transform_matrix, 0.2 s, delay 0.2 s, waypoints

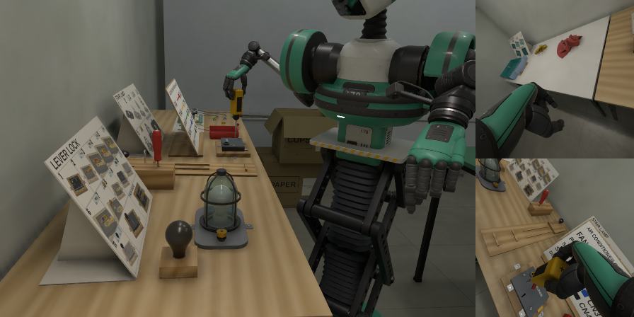R -155 -613 257, -1 1 -100, 96 -29 -1, 36, tips 15 21 124, 22 71 126, 4 72 126, -12 64 121, -28 67 109. L 459 258 240, 0 0 -100, -100 0 0, 15, tips 15 -26 125, 15 -68 126, 6 -43 74, -10 -40 66, -21 -39 59. Base. Camera 1096 363 488, -76 -58 -31, -62 79 4
right matrix: 0.286 0.958 -0.008 -0.155 0.958 -0.285 0.014 -0.613 0.011 -0.012 -1.000 0.257; gripper: 0.036; thumb: 0.015 0.021 0.124; index: 0.022 0.071 0.126; middle: 0.004 0.072 0.126; ring: -0.012 0.064 0.121; little: -0.028 0.067 0.109
left matrix: -0.002 -1.000 -0.003 0.459 -1.000 0.002 0.004 0.258 -0.004 0.003 -1.000 0.240; gripper: 0.015; thumb: 0.015 -0.026 0.125; index: 0.015 -0.068 0.126; middle: 0.006 -0.043 0.074; ring: -0.010 -0.040 0.066; little: -0.021 -0.039 0.059
base: 0.000 0.000 0.000

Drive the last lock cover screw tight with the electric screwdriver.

right matrix: 0.561 0.828 -0.011 -0.185 0.828 -0.561 0.016 -0.629 0.007 -0.018 -1.000 0.263; gripper: 0.020; thumb: 0.016 0.050 0.115; index: 0.021 0.053 0.121; middle: 0.004 0.061 0.122; ring: -0.012 0.061 0.121; little: -0.027 0.067 0.109
left matrix: -0.002 -1.000 -0.003 0.459 -1.000 0.002 0.004 0.257 -0.004 0.003 -1.000 0.240; thumb: 0.016 -0.025 0.125; index: 0.015 -0.069 0.126; middle: 0.006 -0.044 0.074; ring: -0.010 -0.041 0.066; little: -0.021 -0.040 0.059
